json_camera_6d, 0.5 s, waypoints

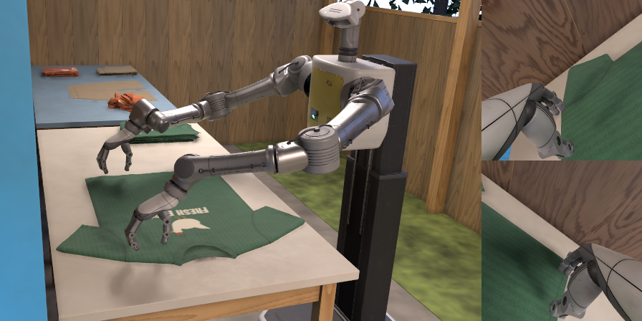R -453 29 2044, -5 95 32, -94 7 -34, 59, tips 12 13 134, 25 89 136, 6 89 135, -11 89 131. L -246 216 1513, -5 94 32, 94 -6 34, 59, tips 12 -13 134, 25 -88 136, 6 -89 135, -11 -89 131. Base. Camera 749, 5 -95 -32
{"right": {"position": [-0.453, 0.029, 2.044], "rotation": [0.340, 0.312, -0.887, -0.939, 0.066, -0.336], "gripper": 0.059, "thumb": [0.012, 0.013, 0.134], "index": [0.025, 0.089, 0.136], "middle": [0.006, 0.089, 0.135], "ring": [-0.011, 0.089, 0.131]}, "left": {"position": [-0.246, 0.216, 1.513], "rotation": [-0.345, -0.322, 0.882, 0.937, -0.063, 0.343], "gripper": 0.059, "thumb": [0.012, -0.013, 0.134], "index": [0.025, -0.088, 0.136], "middle": [0.006, -0.089, 0.135], "ring": [-0.011, -0.089, 0.131]}, "base": [0.000, 0.000, 0.000]}

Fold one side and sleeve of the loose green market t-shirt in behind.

{"right": {"position": [-0.454, 0.057, 2.053], "rotation": [0.340, 0.313, -0.887, -0.939, 0.059, -0.339], "gripper": 0.059, "thumb": [0.012, 0.014, 0.134], "index": [0.025, 0.089, 0.136], "middle": [0.006, 0.088, 0.135], "ring": [-0.011, 0.089, 0.131]}, "left": {"position": [-0.248, 0.243, 1.525], "rotation": [-0.345, -0.319, 0.883, 0.937, -0.064, 0.343], "gripper": 0.059, "thumb": [0.013, -0.013, 0.134], "index": [0.025, -0.088, 0.136], "middle": [0.006, -0.088, 0.135], "ring": [-0.011, -0.089, 0.131]}, "base": [0.000, 0.000, 0.000]}
